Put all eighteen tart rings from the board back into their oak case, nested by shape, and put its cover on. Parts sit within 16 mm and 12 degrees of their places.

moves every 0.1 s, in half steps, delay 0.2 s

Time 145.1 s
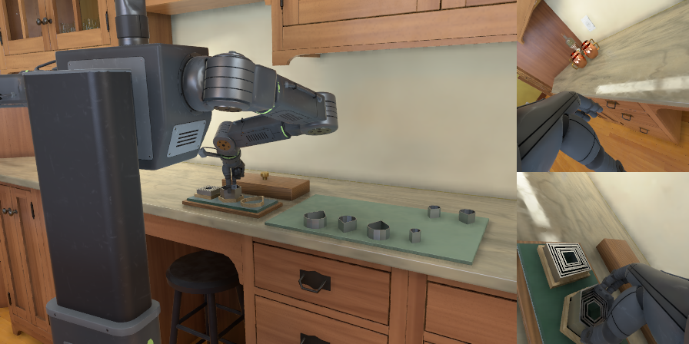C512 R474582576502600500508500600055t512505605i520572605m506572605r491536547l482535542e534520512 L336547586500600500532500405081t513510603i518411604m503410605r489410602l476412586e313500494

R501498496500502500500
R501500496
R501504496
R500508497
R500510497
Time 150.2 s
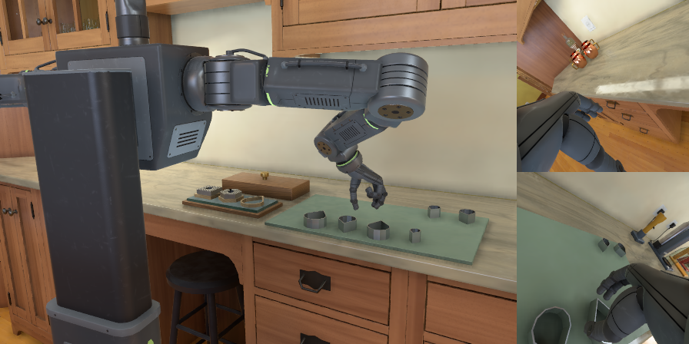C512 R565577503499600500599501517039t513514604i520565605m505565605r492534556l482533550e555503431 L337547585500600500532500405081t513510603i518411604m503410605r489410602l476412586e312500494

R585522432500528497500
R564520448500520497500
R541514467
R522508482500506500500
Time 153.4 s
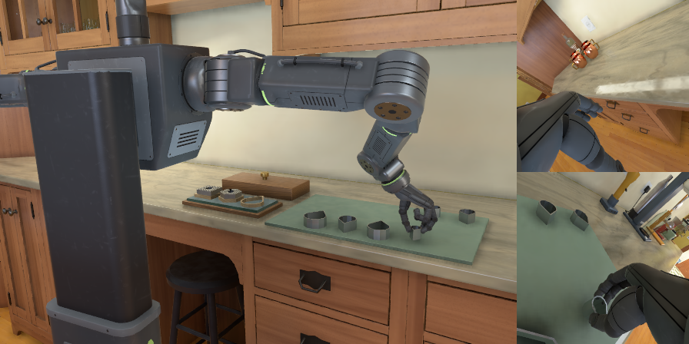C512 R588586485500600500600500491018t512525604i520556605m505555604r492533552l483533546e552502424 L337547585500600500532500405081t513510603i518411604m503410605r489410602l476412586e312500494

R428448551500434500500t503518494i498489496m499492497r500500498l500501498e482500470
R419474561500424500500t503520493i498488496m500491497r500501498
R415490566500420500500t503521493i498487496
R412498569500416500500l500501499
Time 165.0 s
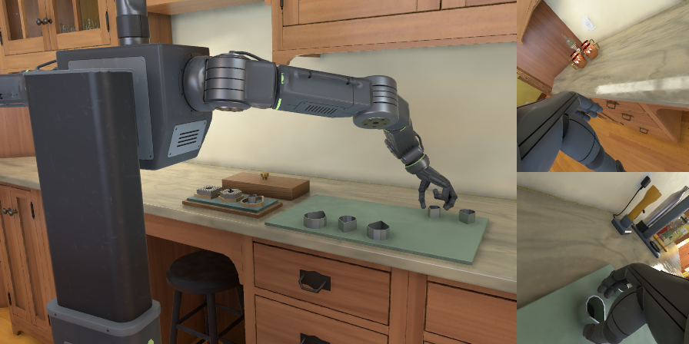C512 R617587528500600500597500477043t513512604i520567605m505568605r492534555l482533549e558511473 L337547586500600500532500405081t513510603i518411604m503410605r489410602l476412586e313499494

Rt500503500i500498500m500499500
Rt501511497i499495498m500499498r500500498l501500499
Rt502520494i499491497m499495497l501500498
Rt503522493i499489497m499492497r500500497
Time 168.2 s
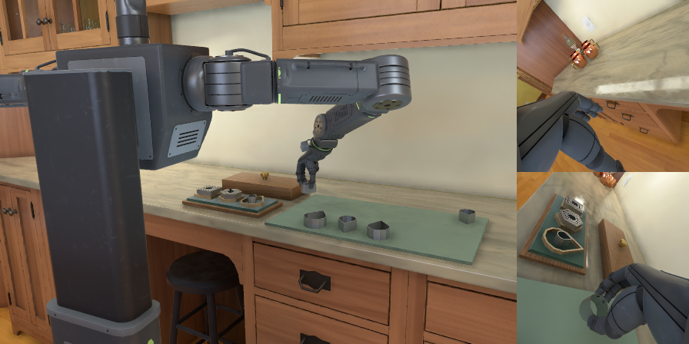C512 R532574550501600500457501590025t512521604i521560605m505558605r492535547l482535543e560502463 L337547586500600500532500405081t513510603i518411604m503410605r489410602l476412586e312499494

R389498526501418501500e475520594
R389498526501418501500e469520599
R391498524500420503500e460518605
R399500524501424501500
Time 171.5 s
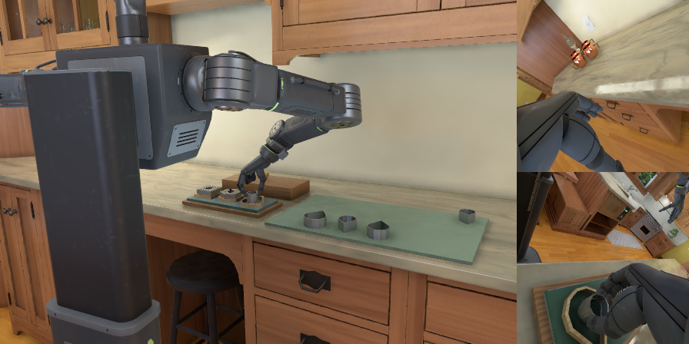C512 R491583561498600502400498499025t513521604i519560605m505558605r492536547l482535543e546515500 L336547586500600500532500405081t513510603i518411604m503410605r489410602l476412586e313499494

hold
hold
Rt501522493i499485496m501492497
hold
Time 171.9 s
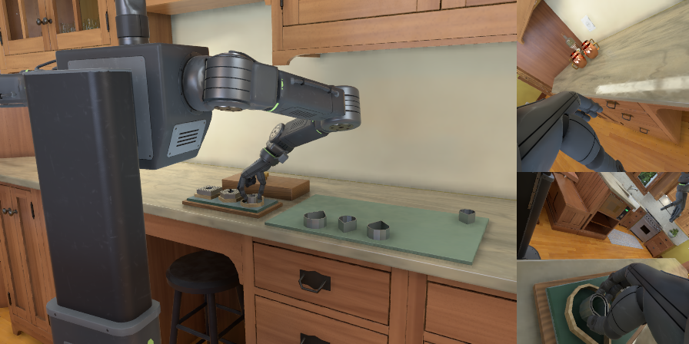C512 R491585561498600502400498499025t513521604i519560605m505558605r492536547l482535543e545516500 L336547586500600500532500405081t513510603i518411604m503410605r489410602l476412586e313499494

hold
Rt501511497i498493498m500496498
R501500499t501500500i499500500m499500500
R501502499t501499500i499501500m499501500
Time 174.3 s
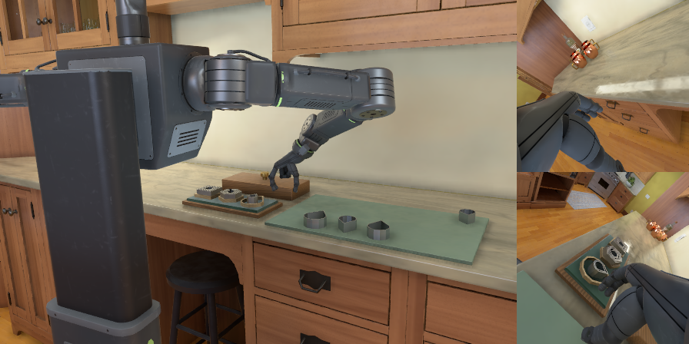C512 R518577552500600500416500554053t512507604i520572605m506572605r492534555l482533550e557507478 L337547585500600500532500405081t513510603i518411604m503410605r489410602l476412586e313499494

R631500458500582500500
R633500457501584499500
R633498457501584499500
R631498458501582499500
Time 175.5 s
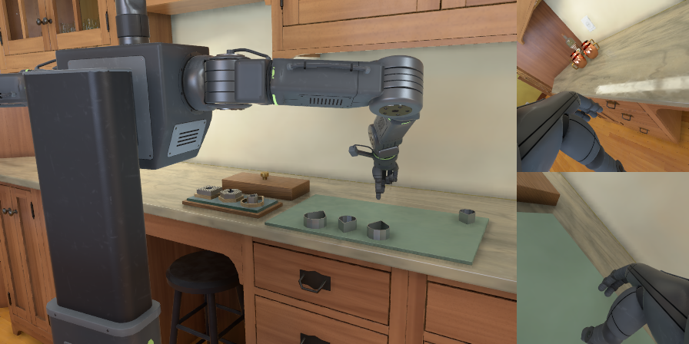C512 R583578532499600500539500592053t513507604i520572605m506572605r492534555l482533550e559503445 L337547585500600500532500405081t513510603i518411604m503410605r489410602l476412586e312499494

R634498461500584497500
R636502459500582497500
R636506459499582499500
R633512459499576499500
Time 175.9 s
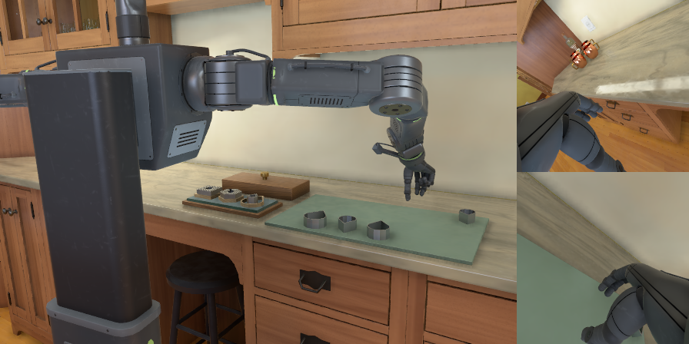C512 R604578526499600501577500564053t513507604i520572605m506572605r492534555l482533550e559503447 L337547585500600500532500405081t513510603i518411604m503410605r489410602l476412586e313499494

R624520463499566499500
R603522468498552496500
R578520477498538496500
R549514485498524496500
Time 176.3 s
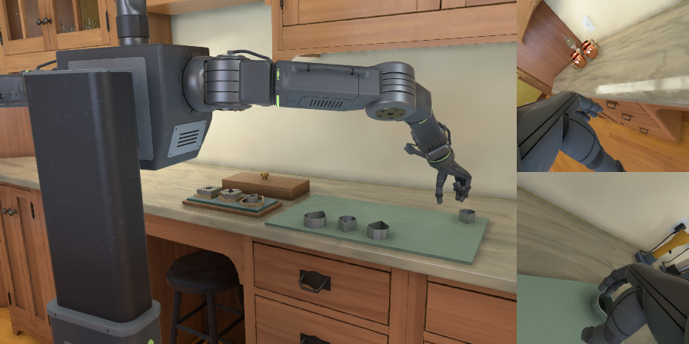C512 R626580519499600501596501528053t513507604i520572605m506572605r492534555l482533550e560505456 L337547585500600500532500405081t513510603i518411604m503410605r489410602l476412586e313499494

R525508493
R508504497
hold
hold
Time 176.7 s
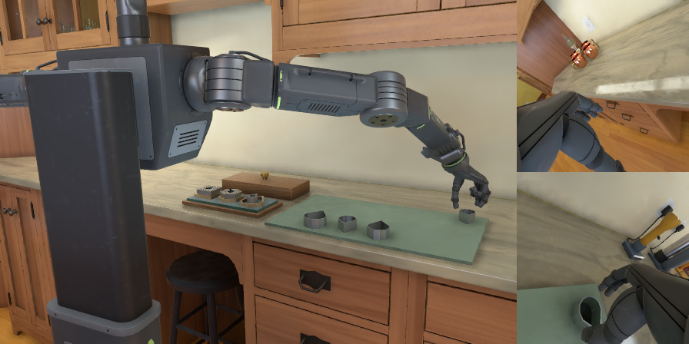C512 R634583516500600500599500515053t513507604i520572605m506572605r492534555l482533550e559510465 L337547585500600500532500405081t513510603i518411604m503410605r489410602l476412586e313499494

R499498499500500500500
hold
R499498499
R499500499
R500508497
R501518496
R501526496
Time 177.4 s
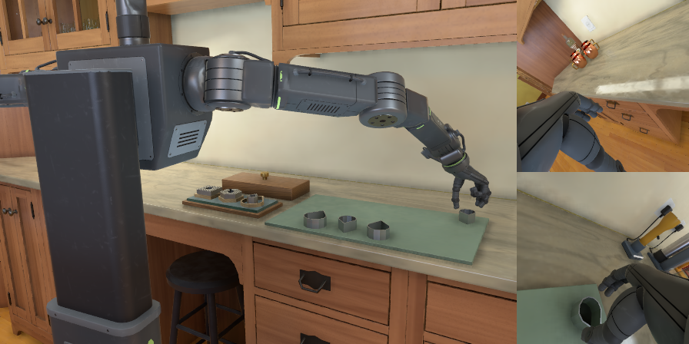C512 R634583516500600500599500515053t513507604i520572605m506572605r492534555l482533550e559510466 L337547585500600500532500405081t513510603i518411604m503410605r489410602l476412586e313499494

R500528497t500504500i500498500m500497500
R499522499t500510500i500492500m500492500
R500514497t500513500i500488500m500488500
Ri500488500m500489500
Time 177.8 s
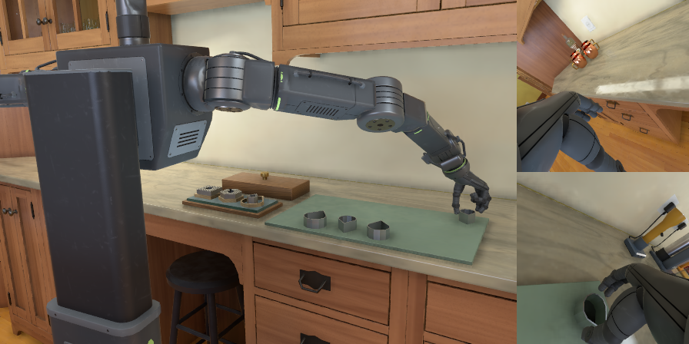C512 R635587516500600500599500515050t513508604i520571605m506570605r492534555l482533550e558512468 L337547585500600500532500405081t513510603i518411604m503410605r489410602l476412586e313499494

R499502499t500505500i500498500m499498500
Rt501513498i499496499m499497499r500500498l500501498e500494508
Rt502523494i499492498m499494497l500500498
Rt502523493i499489497m500492497r500500497
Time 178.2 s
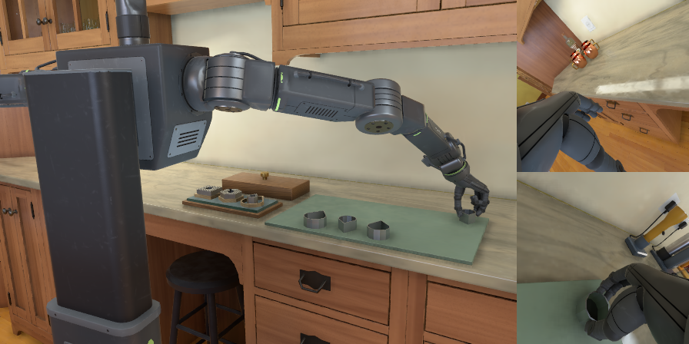C512 R635588516500600500599500515035t512515605i520564606m505562605r492534555l482533550e558513469 L337547585500600500532500405081t513510603i518411604m503410605r489410602l476412586e313499494

Rt503523493i499486497m500489497l500500498
Ri499485497r500500498
Rr500500498l501501498
R498486496r500500498l501501498
R499462499
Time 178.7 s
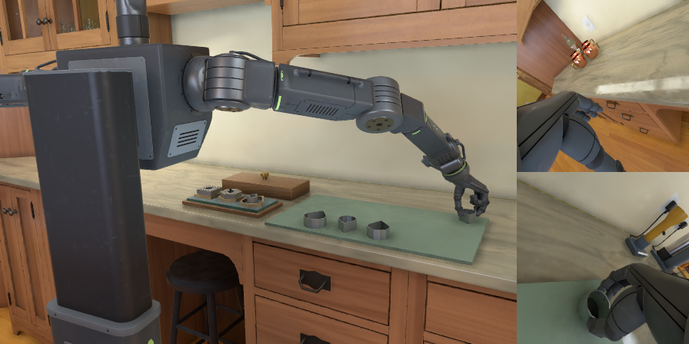C512 R635588516500600500599500515032t512518604i520564605m505562605r492534552l482533547e558513470 L337547586500600500532500405081t513510603i518411604m503410605r489410602l476412586e312499494

R485436502500492500500r500500498l500500498
R457416512500476500500
R422422520500456500500
R388446530500436500500i498486497r499501499l500501499
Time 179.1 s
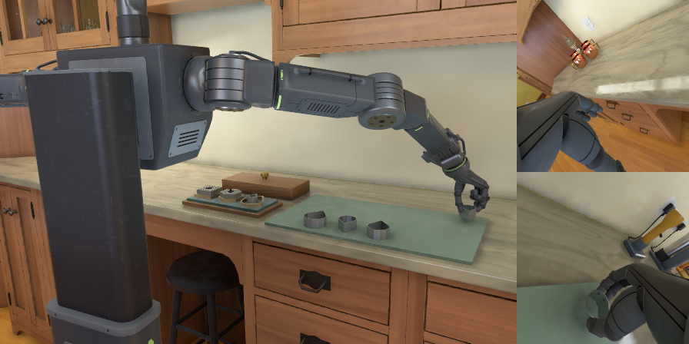C512 R635585516500600500599500515032t512518604i521564605m505561605r492534550l483534545e559510467 L337547586500600500532500405081t513510603i518411604m503410605r489410602l476412586e313499494

R368472536501424501500
R359488541501418501500
R356494541500416503500
R354496543500414503500r500501499l500501499
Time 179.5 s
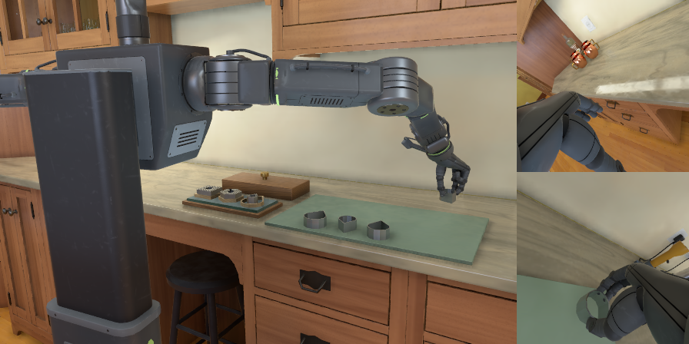C512 R620574521501600500590499544032t513518604i520564605m505561605r492534548l482534543e560503452 L337546585500600500532500405081t513510603i518411604m503410605r489410602l476412586e313499494

R353498541500414503500
R353500541501414501500
R353500541501414501500e501494496
R353498541501416501500
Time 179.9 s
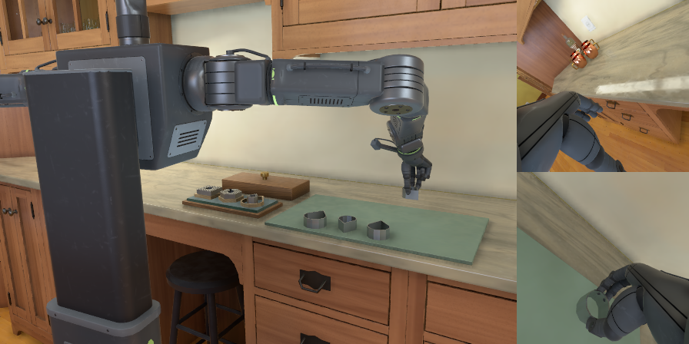C512 R600574527501600499565500576032t513518604i520564605m505561605r491535548l482535543e559502444 L337547585500600500532500405081t513510603i518411604m503410605r489410602l476412586e312499494

R356498541500416503500
R356500541500416503500
R354500543500414503500
R353498541500414503500
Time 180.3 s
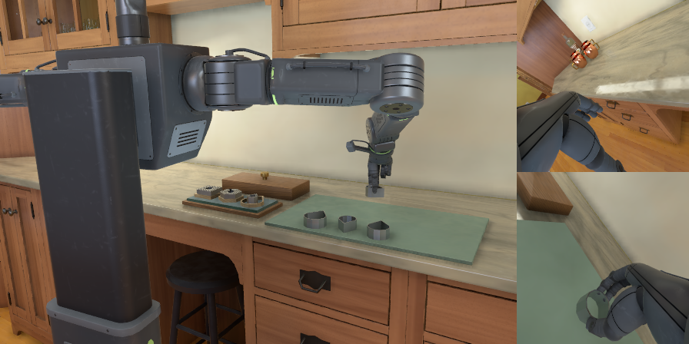C512 R574574535501600500518500598032t513518604i520564605m505561605r492535547l482536542e559502444 L337547585500600500532500405081t513510603i518411604m503410605r489410602l476412586e312499494

R353498541500414503500e506504568
R353498541500414503500e503504579
R356498541501414501500e499506592
R354500540501414501500e494510601
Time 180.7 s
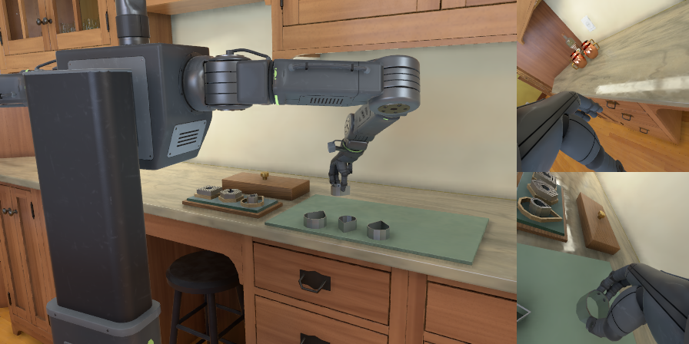C512 R554574541501600499477501597032t513518604i520564605m505561605r492535547l482536542e560502452 L337547585500600500532500405081t513510603i518411604m503410605r489410602l476412586e313499494

R354500540500416503500
R353498541500416503500
R354498543500416503500
R356498541501416501500e460518629
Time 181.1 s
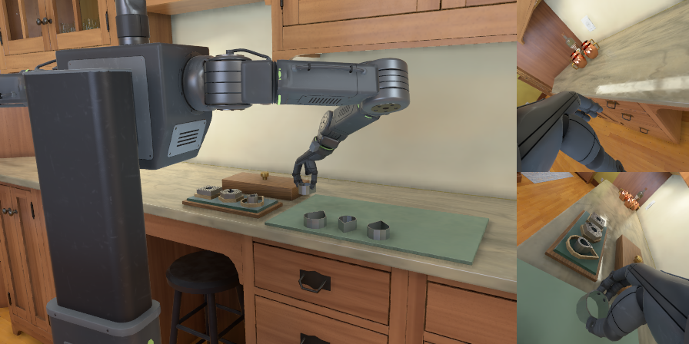C512 R528574549501600500431501572032t513518604i520564605m505561605r492535547l482536542e560503467 L337547586500600500532500405081t513510603i518411604m503410605r489410602l476412586e313499494

R364500538501420501500
R378502532501430501500
R405508524500444503500
R434516515500462503500
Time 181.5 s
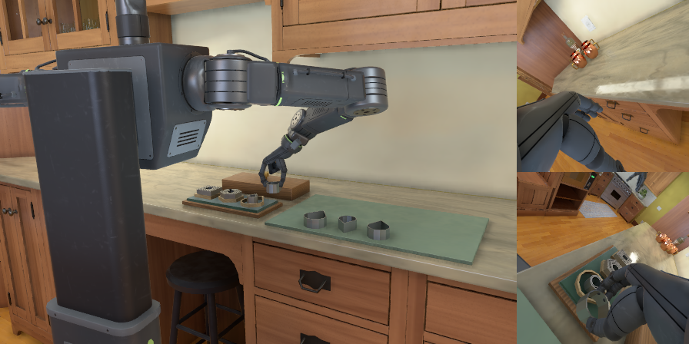C512 R505574556501600500405501533032t513518604i520564605m505561605r492535547l482536542e554506487 L337547586500600500532500405081t513510603i518411604m503410605r489410602l476412586e313499494

R462518509500478500500
R482514502
hold
hold
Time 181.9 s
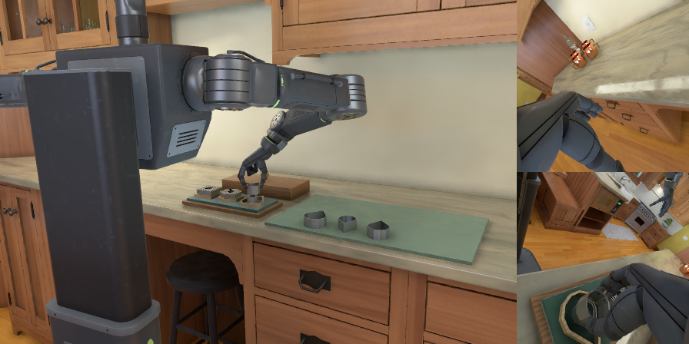C512 R492576560500600499400500508032t513518604i520564605m505561605r492535547l482536542e547510499 L336547586500600500532500405081t513510603i518411604m503410605r489410602l476412586e313499494

hold
hold
R503500500501494501500
R504504501504492501500
R504508501504492501500
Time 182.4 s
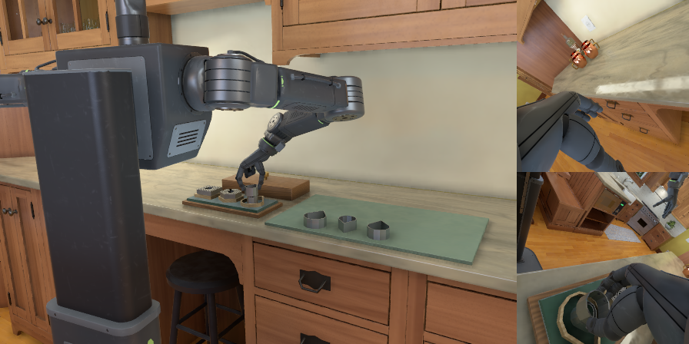C512 R491577560500600500400500506032t513518604i520564605m505561605r492535547l482536542e547511500 L336547586500600500532500405081t513510603i518411604m503410605r489410602l476412586e313499494

R503512500t502523493i497485497m501490497r500501500
R501516499501504501500
R500522497500512500500
R501524496500514500500
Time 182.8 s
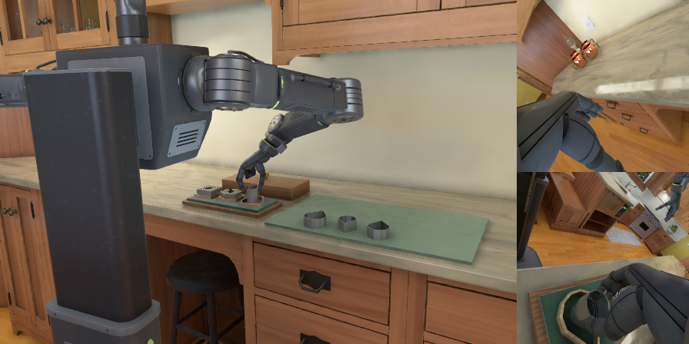C512 R491579561500600501400500502032t513518604i520564605m505561605r492536547l482536542e546512500 L336547586500600500532500405081t513510603i518411604m503410605r489410602l476412586e313499494

R501526496e500508497
R501522496500506500500e497504503
R501518499
R500512497
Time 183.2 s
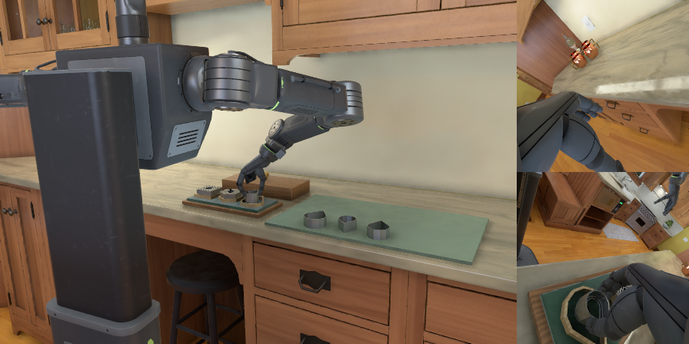C512 R491582561500600501400500507032t513518604i519564605m506561605r492536547l482536542e546514499 L336547586500600500532500405081t513510603i518411604m503410605r489410602l476412586e313499494

hold
hold
hold
Rt501512498i499493499m500495499
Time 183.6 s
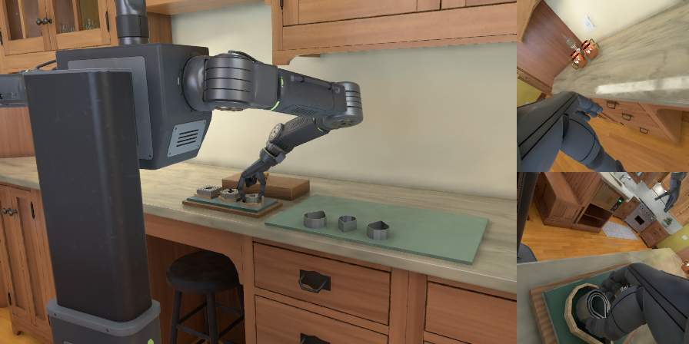C512 R491585561500600501400500509032t513518604i519564605m506561605r492536547l482536542e546514500 L336547586500600500532500405081t513510603i518411604m503410605r489410602l476412586e313499494

Rt501500500i500499500m500499500
Rt500499500i500501500m500501500
Rt500499500i500502500m500502500
Rt500499500i500502500m500502500
Rt500498500i500503500m500503500
R501500499t500492500i500506500m500506500r500498502l500499503
Rt500493500i500504500r500498503
Rt500495500i501501500r500498506l501498505
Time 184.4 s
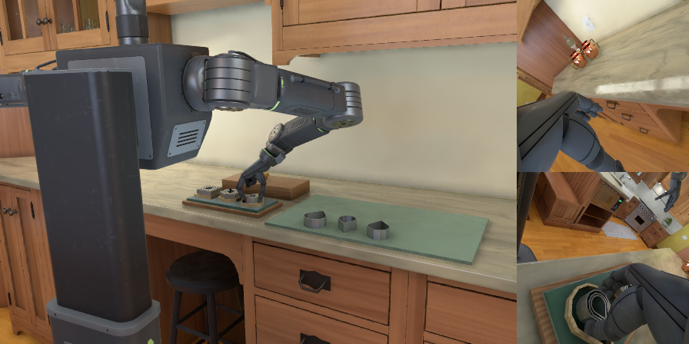C512 R491585561500600501400500509038t512515604i519567605m506564605r492536547l482536542e546514500 L337547586500600500532500405081t513510603i518411604m503410605r489410602l476412586e313499494

Rt500499500l500499502
Rl501498503
R501496496r500500502l500499502
R501484496r500500502
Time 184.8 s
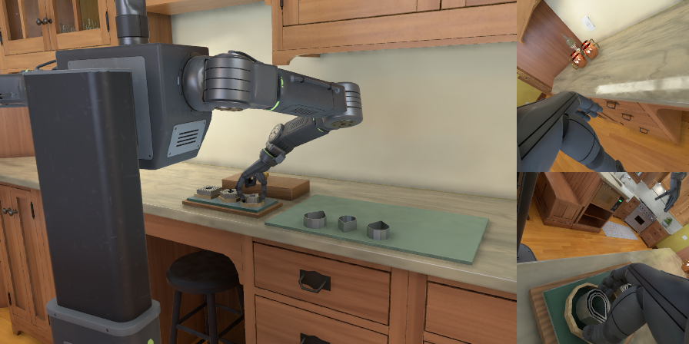C512 R491585561500600501400500509048t512509605i520570605m506569605r492534553l482534547e546514500 L336547586500600500532500405081t513510603i518411604m503410605r489410602l476412586e313499494

R505464494l500500501
R523454481499498499500t500495500i500506500m499506500l500500501
R555456455499494499500t500494500r500500501
R581470430497490500500e543480430
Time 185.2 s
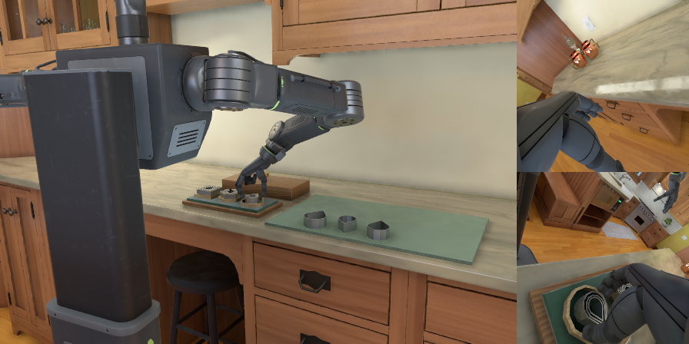C512 R491583561500600501400500509048t512509605i520569605m506569605r492534555l482533549e546513500 L336547586500600500532500405081t513510603i518411604m503410605r489410602l476412586e313499494

R599484417499486501500m500502500e546484412
R607494411499486501500e542486408
R608500409500486500500
R610500408499486499500
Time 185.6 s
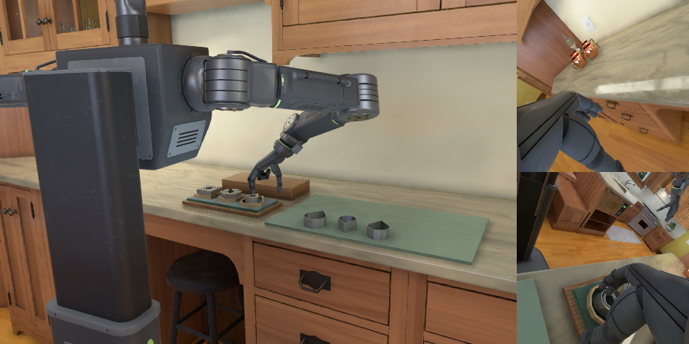C512 R502578552500600501400500505059t512503605i520575605m505575605r492534556l482533550e553510490 L336547586501600500532500405081t513510603i518411604m503410605r489410602l476412586e313499494

R610502408499486499500
R610502408497486500500
R610502408497486500500e514486420
R610506408497486500500
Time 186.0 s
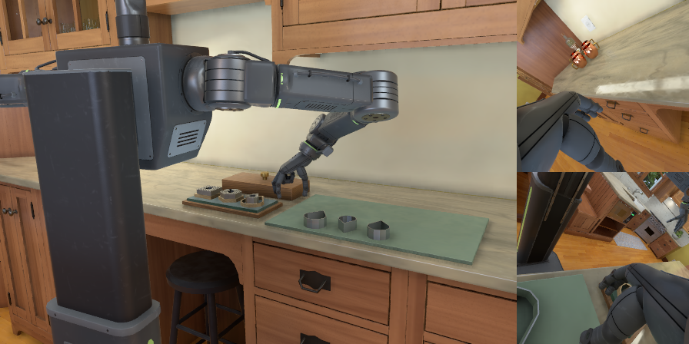C512 R521578536500600501400500496060t512503605i520575605m505575605r492534556l482533550e558508474 L337547586500600500532500405081t513510603i518411604m503410605r489410602l476412586e313499494

R610512408499486499500
R604518414499488499500
R595522421499490499500
R578522433499492499500
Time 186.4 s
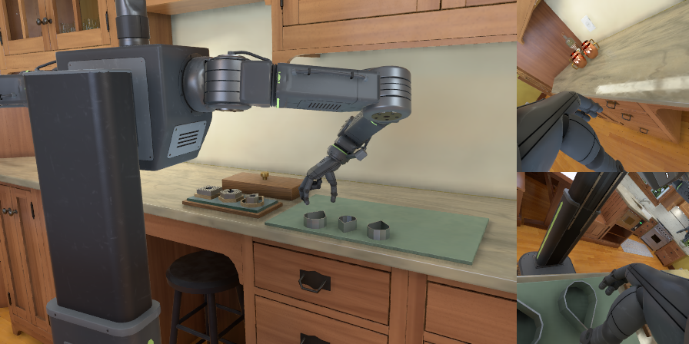C512 R539579522500600501401500488060t512503605i520575605m505575605r492534556l482533550e560507461 L337547586500600500532500405081t513510603i518411604m503410605r489410602l476412586e313500494

R559518448
R537514466499496499500
R520508481
hold
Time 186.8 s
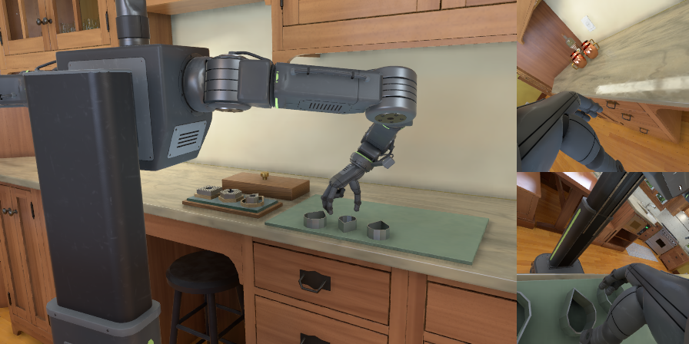C512 R550582512500600500401500485060t512503605i520575605m505575605r492534556l482533550e560507454 L337547585500600500532500405081t513510603i518411604m503410605r489410602l476412586e312500494

hold
R500500497500500500500
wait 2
R500508497
R501518496
